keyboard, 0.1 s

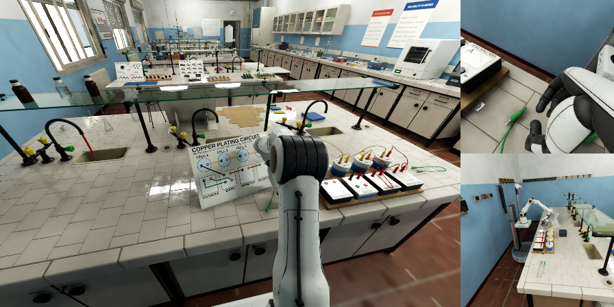R 299 658 574, 31 93 18, 36 6 -93, 6, tips 24 47 154, 25 87 157, 9 62 105, -14 57 93, -30 55 85. Base. Camera 1599, 0 59 81, 100 0 0

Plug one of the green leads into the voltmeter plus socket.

> x1
